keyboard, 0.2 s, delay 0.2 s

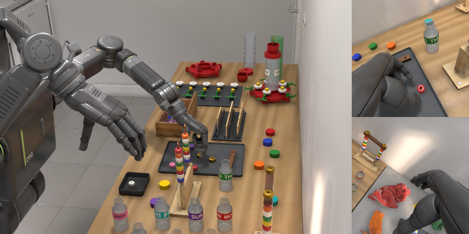R -149 481 825, 0 100 0, 98 0 -20, 96, tips 15 -12 123, 21 106 124, 4 106 125, -13 107 122, -28 104 102. L 18 859 1398, -7 94 -34, -98 0 21, 16, tips 15 -25 124, 15 -69 125, 6 -43 74, -10 -40 66, -22 -39 60. Base. Camera 914, -2 46 89, 100 5 0

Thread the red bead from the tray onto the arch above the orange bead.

L> x1
